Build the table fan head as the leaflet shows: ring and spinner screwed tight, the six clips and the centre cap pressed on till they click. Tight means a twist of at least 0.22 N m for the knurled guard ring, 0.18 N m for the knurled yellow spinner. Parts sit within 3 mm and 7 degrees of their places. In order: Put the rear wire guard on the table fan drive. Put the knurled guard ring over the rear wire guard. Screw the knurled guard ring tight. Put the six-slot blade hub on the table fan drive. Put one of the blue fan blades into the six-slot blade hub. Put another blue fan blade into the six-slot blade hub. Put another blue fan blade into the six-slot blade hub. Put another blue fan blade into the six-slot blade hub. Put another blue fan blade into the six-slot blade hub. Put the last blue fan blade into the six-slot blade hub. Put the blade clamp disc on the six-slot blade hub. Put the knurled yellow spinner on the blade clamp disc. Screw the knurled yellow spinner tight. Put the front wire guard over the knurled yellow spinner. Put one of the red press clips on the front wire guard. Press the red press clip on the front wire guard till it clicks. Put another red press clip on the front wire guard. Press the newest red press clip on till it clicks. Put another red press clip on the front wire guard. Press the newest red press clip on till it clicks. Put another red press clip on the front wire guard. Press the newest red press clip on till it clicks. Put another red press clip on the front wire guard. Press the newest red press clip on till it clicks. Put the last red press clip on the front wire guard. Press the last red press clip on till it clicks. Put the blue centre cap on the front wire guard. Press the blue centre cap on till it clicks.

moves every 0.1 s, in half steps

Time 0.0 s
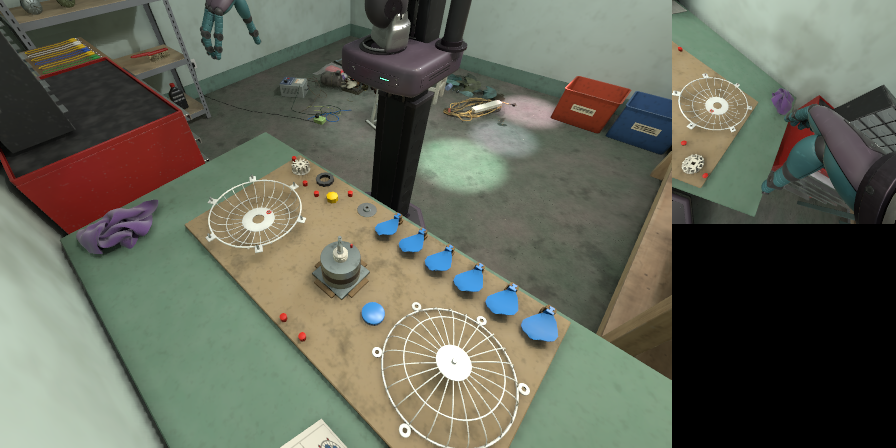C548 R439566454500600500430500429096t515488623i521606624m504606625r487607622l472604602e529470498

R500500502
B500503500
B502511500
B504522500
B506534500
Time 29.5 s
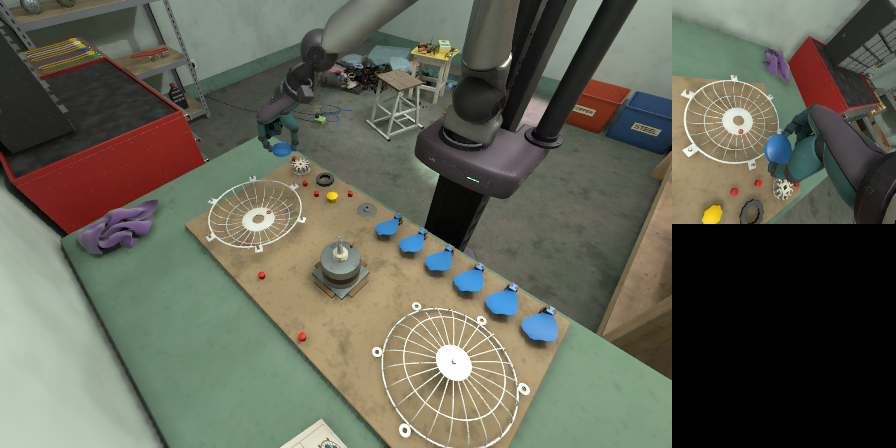C548 R462608412500600499400500498028t516513624i515569625m506544563r490542556l478542550e562507412

R448588599500504502500
R461616575
R471630558
R479628544
R483616538
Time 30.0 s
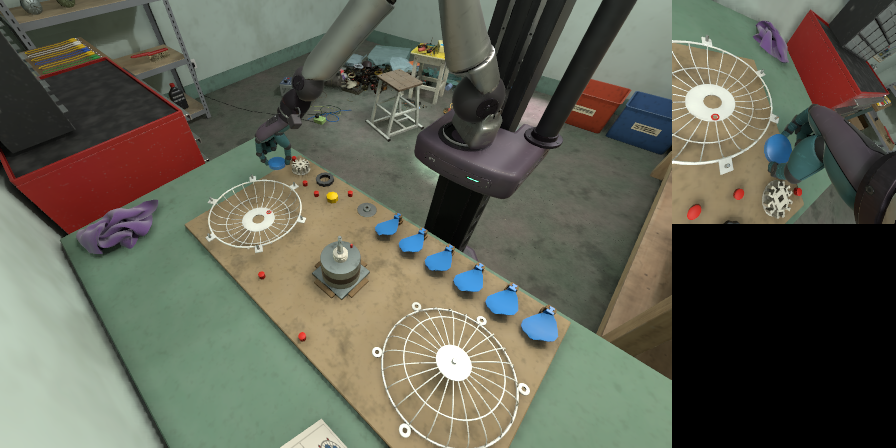C548 R453633428500600500400500499028t516513624i515569625m506544563r490542556l478542550e540514426

R488594528
R490574522500502502500
R494552514
R498536508
R500526504
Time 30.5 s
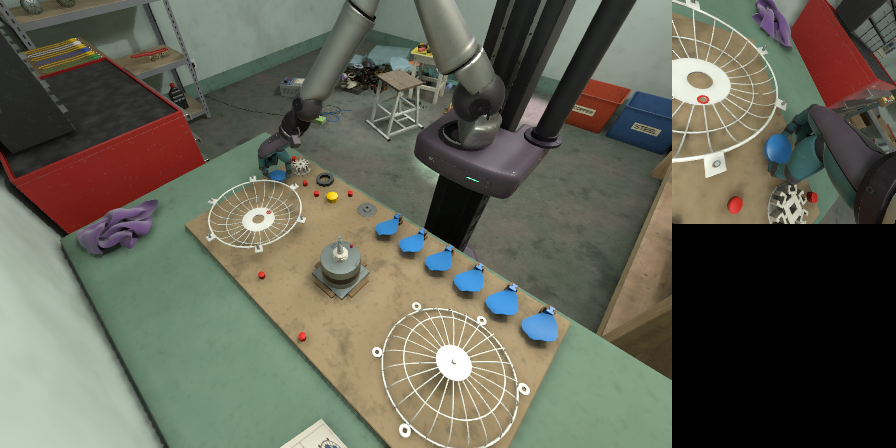C548 R451647432500600500400500500028t516513624i515569625m506544563r490542556l478542550e529522441

R502520500
R502514500t500519497m500501500r499501500
hold
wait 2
Rt500510499i501491498
R504502500t501500500i500500501
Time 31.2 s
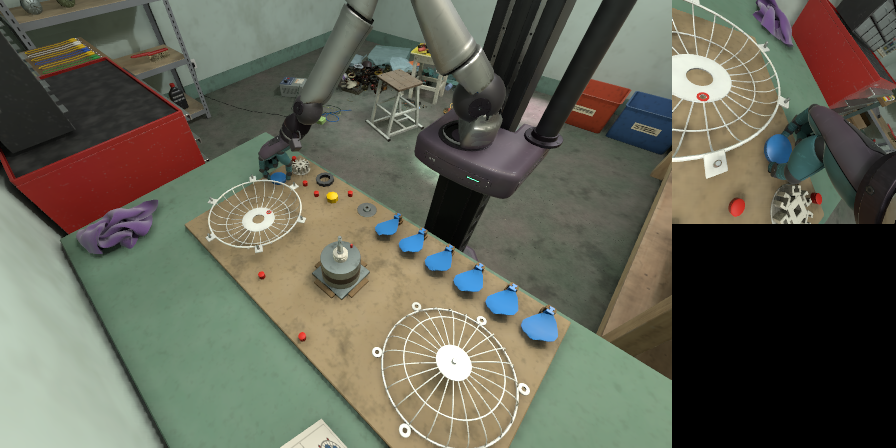C548 R450649432499600500400499500029t515513624i515569625m506545563r490543556l478542550e527524443

Rt500498500i500502500
Rt500496500i500505500
Rt499492500i500516500m500499503r500499502l500499501
R502500500t499490500i500520500m500499506r500500504l501498505
R502488500t500489500i501520499r500499504l500499504
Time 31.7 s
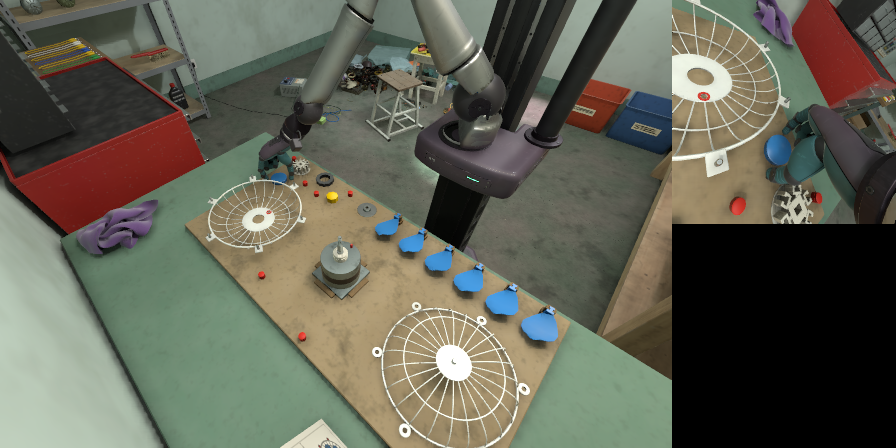C548 R451649431499600500400499500047t515503624i515585626m506544567r490543559l478540553e527524443

R500474502t500497500i501515499m500500506r501497504l501498504
R500464502t500505500i500502500m500499505r500498504l501499504
R502462500t500507500i500495501m500499505r500499505l501499504
R504472500i499493501
Rl500500502
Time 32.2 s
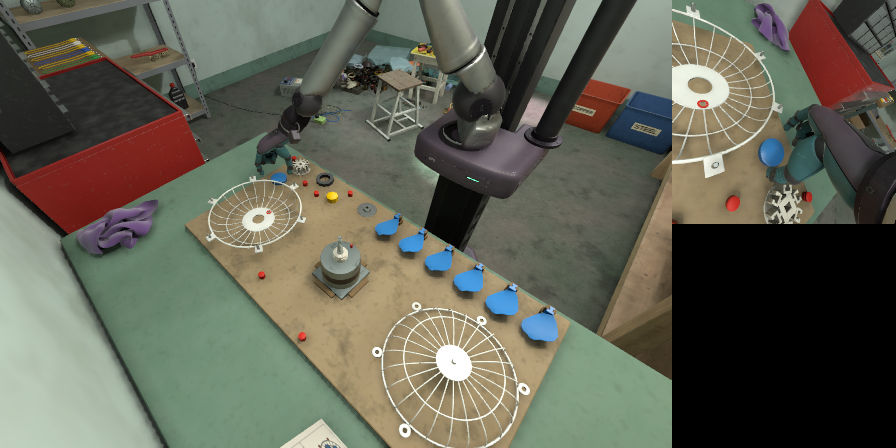C548 R451643432499600500400499500044t515506624i515587626m506543574r490540565l479539559e531520439

R502494502t500501500i500498500r500500501
hold
hold
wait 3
R504500498
hold
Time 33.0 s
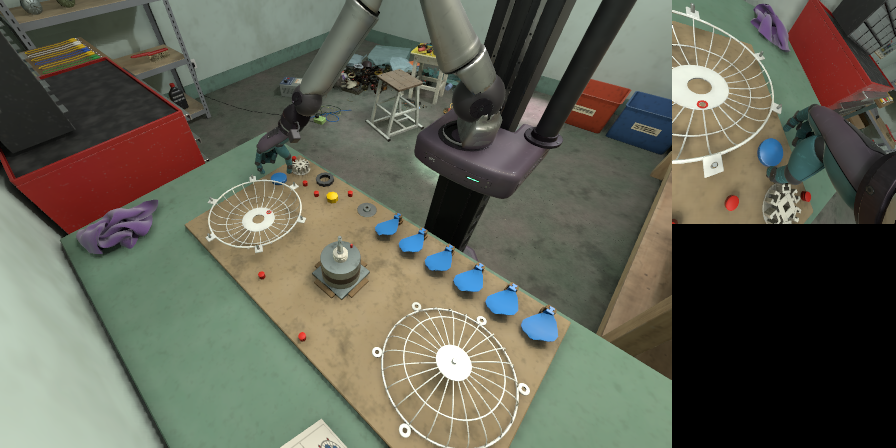C548 R451643432499600500400499500043t515507624i515586626m506543574r490540566l478539560e531520438

hold
hold
hold
R500478492498500500500t500495500i500506500
R496458480494498500500
R491440452486496500500
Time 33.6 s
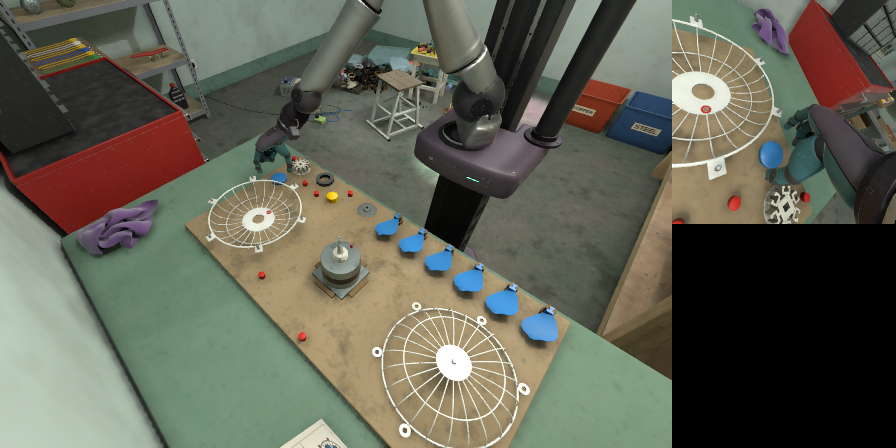C548 R450639429499600498400499500050t515503624i515591626m506543574r490540566l478539560e532519436

R483438422478492500500e525482456
R478456390472490498500e504496470
R472482370468488497500e480514490
R472518370468490497500e454534519
R474544384470492498500
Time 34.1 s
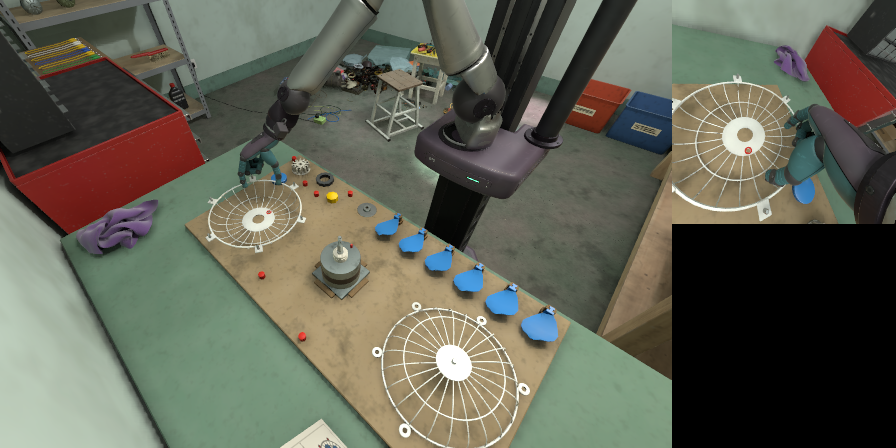C548 R445634406502598478400501493051t515502624i515592626m506543574r490540566l478539560e532519431

R479558408478494500500
R485560430484496500500
R491550452490498500500
R495536468
R498520482
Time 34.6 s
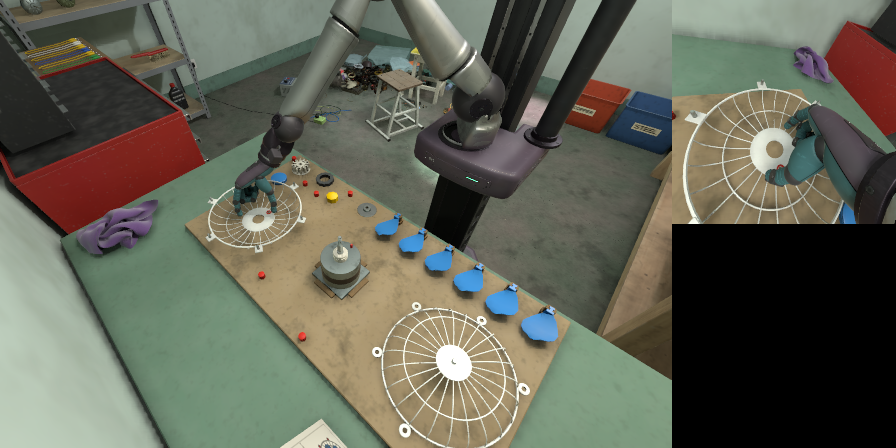C548 R442645392504595469400501490051t515502624i515592626m506543574r490540566l478539560e521529439

hold
hold
hold
hold
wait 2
R502506498500498502500
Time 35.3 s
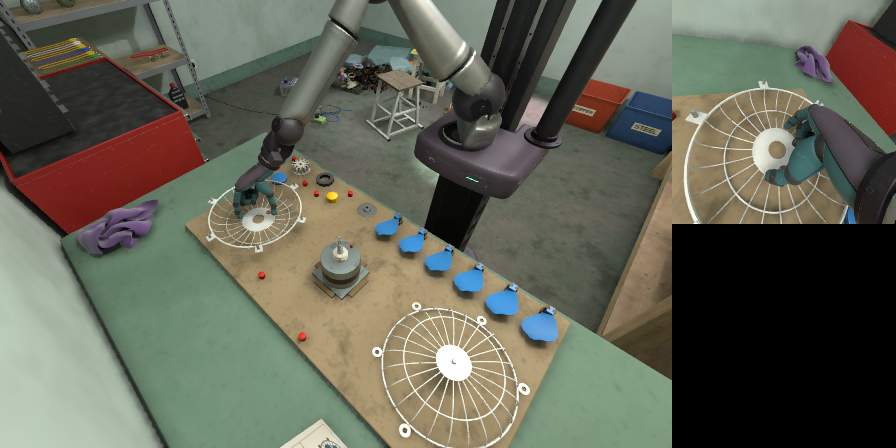C548 R442646392503595469400501490051t515502624i515592626m506543574r490540566l478539560e519531440

R502514496
R502518494
R502518494
hold
hold
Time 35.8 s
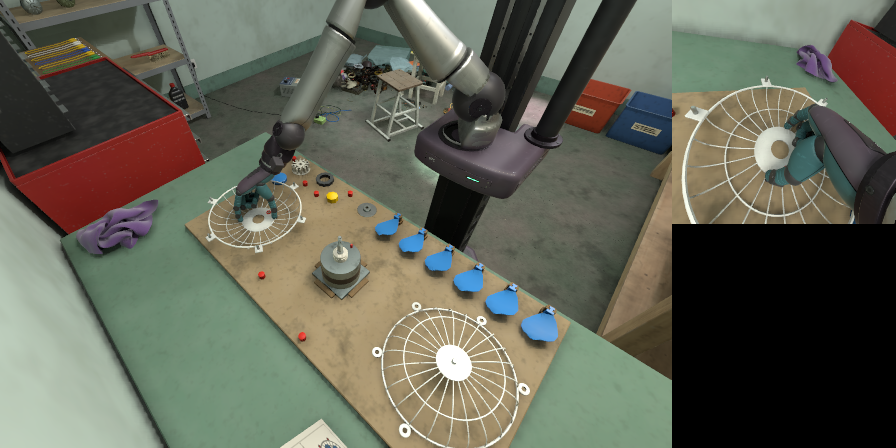C548 R442648391503595469401500490051t515502624i515592626m506543574r490540566l478539560e517534443

hold
Rt500505500i500496500
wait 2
Rt500506500i500495500
Rt500506500i500495500
Rt500506500i500495500
Rt500507500i500494500
Ri500494500
Rt500507500i500494500
Ri500494500
Ri500499500
Rt500504501i500495501
Rt501510500i501490500m500500498r500500498l501500498
Rt501516500i501484500m500500497r500500497
Rt501517499i501483499m500500497l501501497
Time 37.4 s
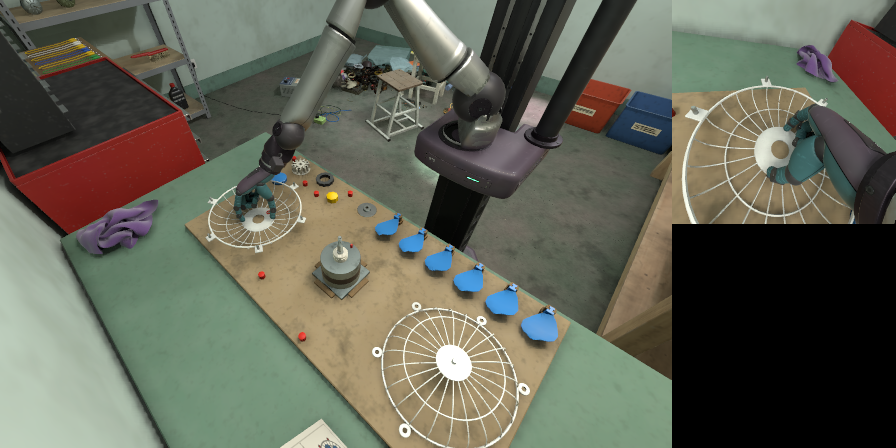C548 R442648391503595469401500490044t515506624i515587625m506543573r490540564l479539558e517534443

Rm500500497r500500497
Rm500500497r500500497l501500497
Rm500500497l500500498
Rm500500497r500500497l500500498
Rm500500497l500500498
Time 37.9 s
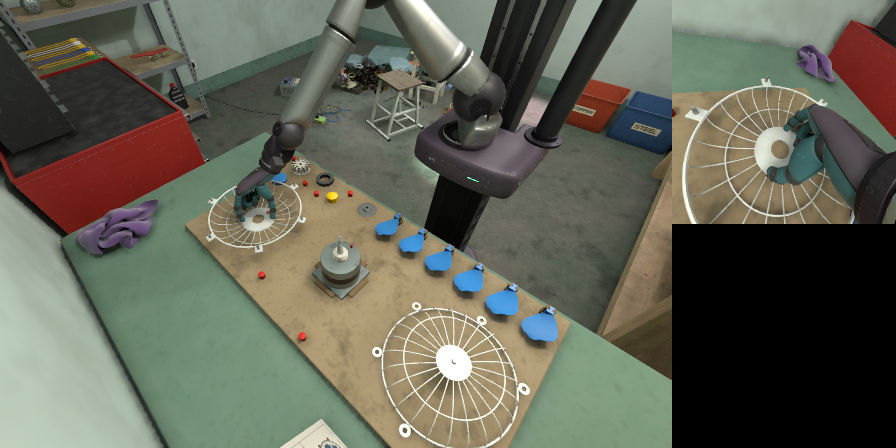C548 R442648391503595469401500490043t515507624i515587625m506543567r490540560l479540554e517534443

hold
R504502498m500500497r500501498l500501498
R504496498
R504488498
R506478496m500501499r500501499l500501499
R512462492
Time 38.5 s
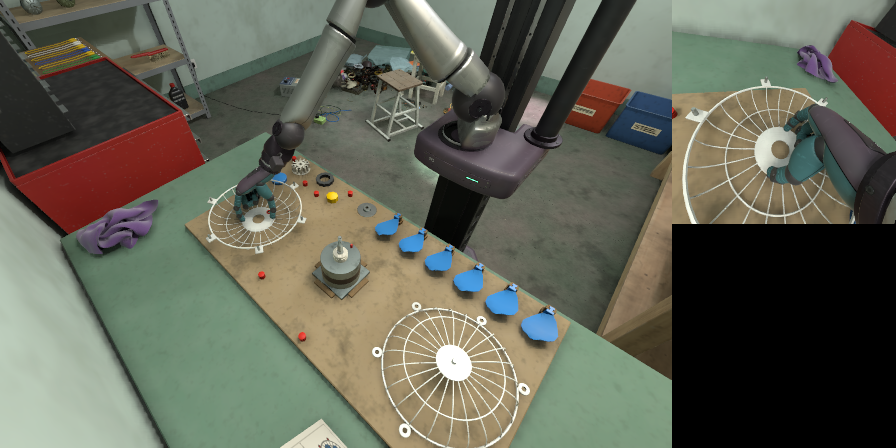C548 R443647390503595469401500490044t515507624i515587625m506544564r490541557l478541552e518532442

R522444484
R534420477m500501499r499501499
R545396465
R555378459500498500500
R561370455
